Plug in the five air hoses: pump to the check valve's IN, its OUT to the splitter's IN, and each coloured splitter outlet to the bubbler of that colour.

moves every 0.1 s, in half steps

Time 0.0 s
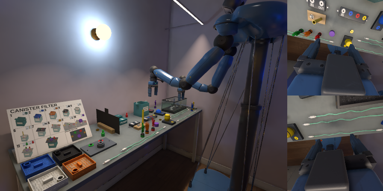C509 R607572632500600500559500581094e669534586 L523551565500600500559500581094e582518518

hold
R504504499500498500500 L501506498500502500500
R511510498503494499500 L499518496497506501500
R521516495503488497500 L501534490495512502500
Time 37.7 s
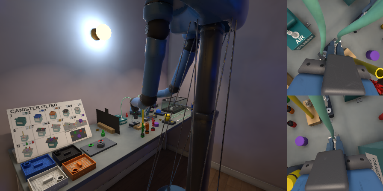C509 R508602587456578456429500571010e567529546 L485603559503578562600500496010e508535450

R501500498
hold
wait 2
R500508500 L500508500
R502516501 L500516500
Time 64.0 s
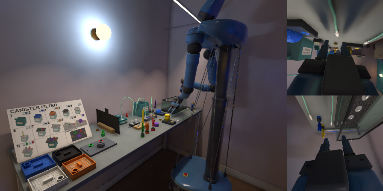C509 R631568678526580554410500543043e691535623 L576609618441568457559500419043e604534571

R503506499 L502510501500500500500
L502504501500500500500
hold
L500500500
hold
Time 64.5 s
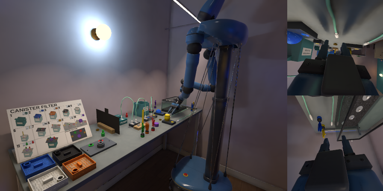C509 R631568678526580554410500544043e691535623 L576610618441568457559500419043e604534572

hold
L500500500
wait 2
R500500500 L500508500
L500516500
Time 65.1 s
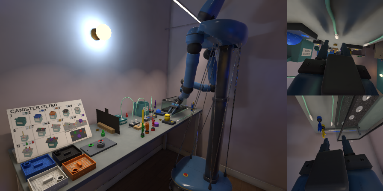C509 R631568678526580554410499544043e691535623 L576611618441568457559500419043e604534573

L498522499
L497524501
L500522500
L502518501
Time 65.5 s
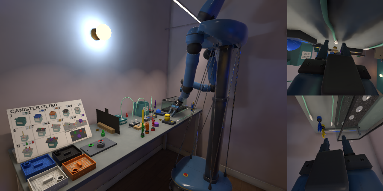C509 R631568678526580554410499544043e691535623 L576616618441568457559500419043e605532576

L500514500
L500508500
hold
hold
L500502500500502500460
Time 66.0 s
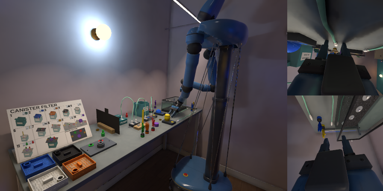C509 R631568678526580554410499544043e691535623 L576617618441568457559500419043e605532578

L500502500500502500460
L501502498500500500460
hold
L500502500500500500468
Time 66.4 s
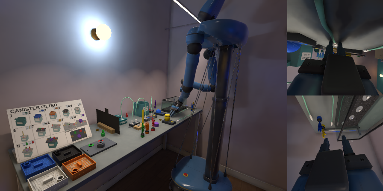C509 R631568678526580554410499544043e691535623 L576617618440568457558500419013e605532578

L498502499
hold
hold
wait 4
R500502500 L499490497501500498500
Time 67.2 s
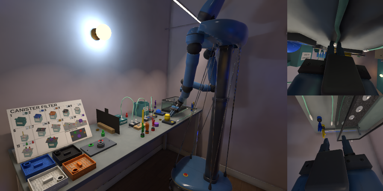C509 R631568678526580554410499544043e691535623 L576617618440568457558500419011e605532578

R501506498 L496476494501498498500
R503518491499500497500 L490458486503492497500
R507534486499498497500 L484446473506484494500
R511554476499496497500 L476444455510478489500
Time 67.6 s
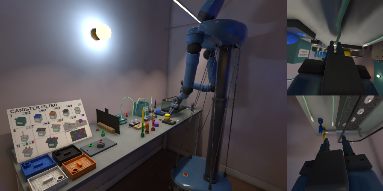C509 R632573676526580554410501543043e693535623 L574609615446571456563500423011e603535568

R511570468499492497500 L466446441513476488500
R504576463503488499500 L461452431514480490500
R498574463507488498500 L458456426513484494500
R489570466511490498500 L458458421509490499500
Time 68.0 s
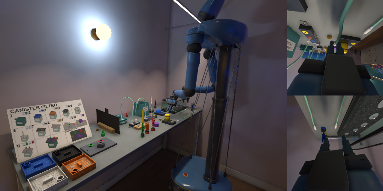C509 R633589669524578558407502536043e698534626 L566598601459580457575502433011e602537549

R477564469513492498500 L458458420503496503500
R466558475516496497500 L459458418494498506500
R460556482518504496500 L457460417486498510500
R462548487517510495500 L464468428483498511500
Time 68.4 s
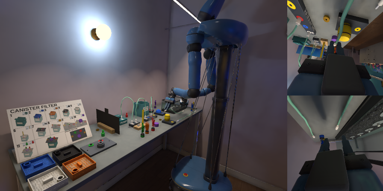C509 R626602663525569568406500534043e687536630 L557589583457578454576503435011e606537535

R469538491513512494500 L472476441481496510500
R478526496508512494500 L479484458485494507500
R485518499505510498500 L486490474490496505500
R494510500503506499500 L495494485492498504500
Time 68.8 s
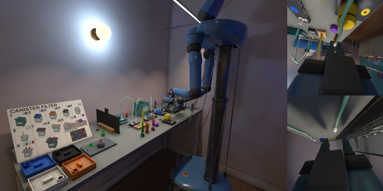C509 R621609662533562571409500542043e673537629 L552586573455570445578501437011e608536532

R498506499 L498496493495498502500
R500502500500502500500 L499498497
R500500500
hold
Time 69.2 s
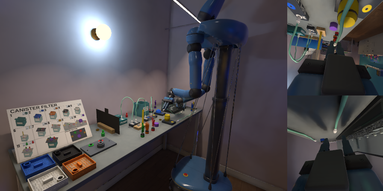C509 R621610662534562571410500544043e671537629 L552585572455568443578500438011e608536533

hold
hold
R498508506500494500500
R497516509500488500500
R497520508500488500500
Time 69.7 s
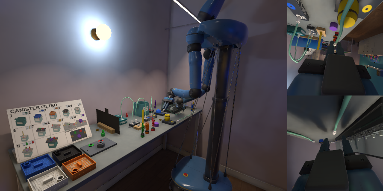C509 R620612663531562572408500540043e672537629 L552585572455568443578500438011e608536533

R496522505500492500500
R497522503500496500500
R499520502
R500514500500498500500
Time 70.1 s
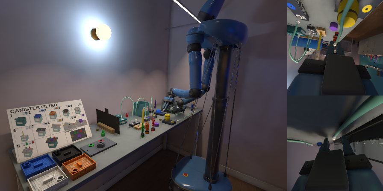C509 R620616664529561574407500536043e670537629 L552585572455568443578500438011e608536533

R498508499
hold
hold
hold
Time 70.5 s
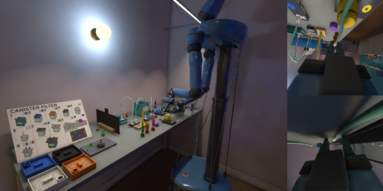C509 R620617664528561574407500535043e669537629 L552585572455568443578500438011e608536533

R500504500498500499460
R500504500497500501460
R500504500497500501460 L500500500
hold
R502504501500500500468
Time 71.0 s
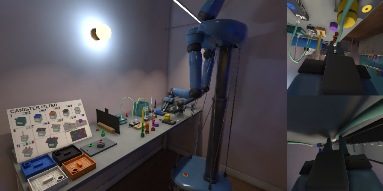C509 R619617664528561574407500536018e669537629 L552585572455568443579500438011e608536532

hold
hold
hold
hold
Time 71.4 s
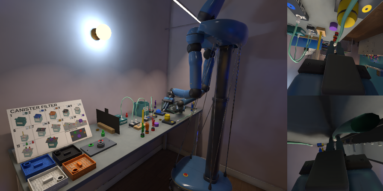C509 R619617664528561574406500535011e669537629 L552585572455568443578500438011e608536532

hold
hold
hold
R503494497495500502500 L499492496503500497500
R503486491490502503500 L500484489506502494500
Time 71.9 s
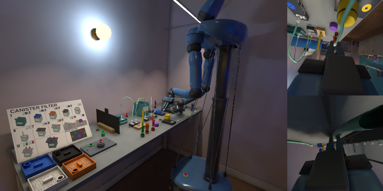C509 R620616663527563572407500536011e671538629 L551584572456570444578500438011e608536532

R505476479483502505500 L499482478508506488500
R506472464478502507500 L501486466512510485500
R502472452475506510500 L505490455515514482500
R493472447471508511500 L509494450518516479500
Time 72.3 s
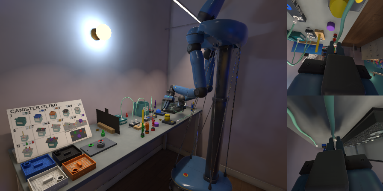C509 R620610655525576559408500539011e679537630 L552581564461580455572497431011e616533524

R485472448469508510500 L514496454519516477500
R474472453468510512500 L518496462518516474500
R461470461468512512500 L522496474518514474500
R451470466470512513500 L524498485519510475500
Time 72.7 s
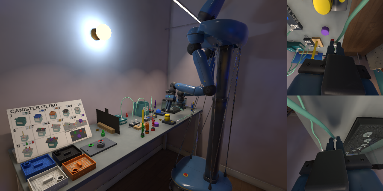C509 R613604645521590537411502545011e680537630 L557581556474592471563494423011e631529520

R440468472472514513500 L529498497519508475500
R431466480472516513500 L533496509520506473500
R422466487474518514500 L536496523522502474500
R413466493475518517500 L538498537522498474500
